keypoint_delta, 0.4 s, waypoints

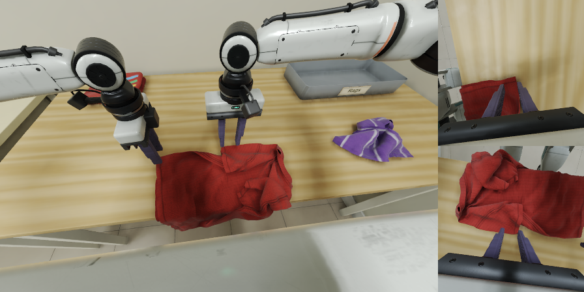R 34 367 282, 0 100 0, -99 0 -11, 37. L -184 375 240, 0 100 0, -19 0 98, 35. Base. Head -7 54. Camera 428, 0 81 58, 100 0 0

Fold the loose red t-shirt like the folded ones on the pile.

R501545502 L499536495 B500500500 E501500
